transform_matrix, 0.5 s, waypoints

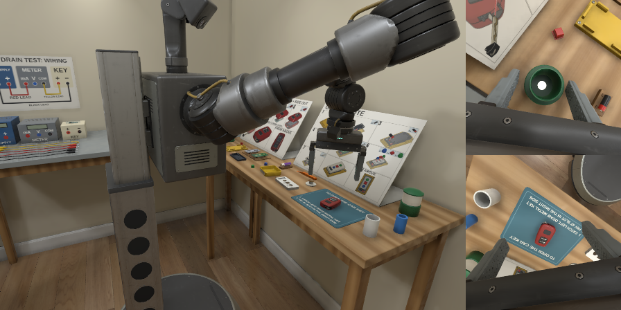R 394 -320 134, 0 0 -100, -72 69 0, 110. L 483 530 32, 22 -52 -83, -92 -39 0, 70. Base. Camera -163 -807 412, 42 85 -32, 90 -44 2
right matrix: -0.694 -0.720 0.001 0.394 -0.720 0.694 -0.002 -0.320 0.001 -0.002 -1.000 0.134; gripper: 0.110
left matrix: 0.326 -0.919 0.220 0.483 -0.759 -0.394 -0.519 0.530 0.564 0.002 -0.826 0.032; gripper: 0.070
base: 0.000 0.000 0.000

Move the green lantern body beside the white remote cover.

right matrix: -0.694 -0.720 0.000 0.394 -0.720 0.694 -0.002 -0.320 0.001 -0.001 -1.000 0.134
left matrix: 0.326 -0.919 0.221 0.483 -0.759 -0.394 -0.519 0.530 0.564 0.002 -0.826 0.033; gripper: 0.041
